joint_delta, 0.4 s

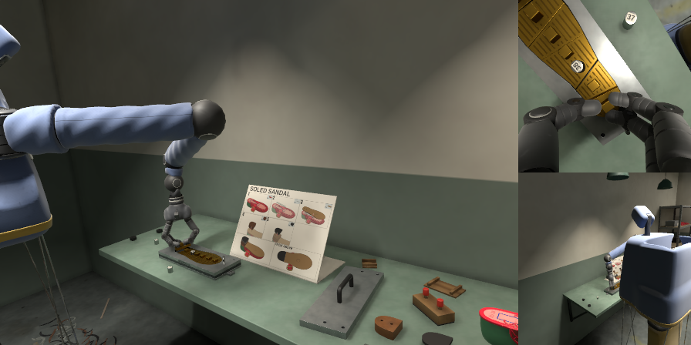R joints 91 32 -114 115 -72 -8 26, 614 -144 49, -4 -7 -100, -83 56 -1, 8, tips 0 -17 158, 15 15 161, -15 12 160. Torso joints 796. Base. Camera -33 -1477 620, 62 76 -20, 76 -64 -8

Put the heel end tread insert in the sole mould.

R498491497496494495507492t500514493i500482488m500484489 B500500500
